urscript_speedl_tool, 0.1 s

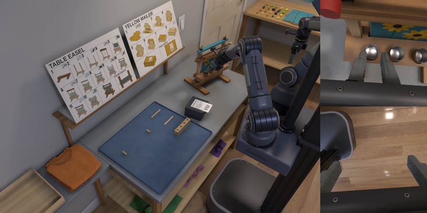R 821 875 1369, 1 100 0, 62 0 79, 110. L 321 991 1407, -35 82 45, 79 -1 62, 23. Base. Camera 1159, 0 69 73, 100 0 0

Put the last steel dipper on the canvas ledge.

speedl(in_tool([0.000, 0.000, 0.000, 0.00, 0.00, 0.00]), a=5) # right
rq_move(0) # right
speedl(in_tool([0.088, 0.093, -0.181, 0.04, 0.37, 0.02]), a=5) # left
rq_move(255) # left
set_base([0.000, 0.000, 0.00])
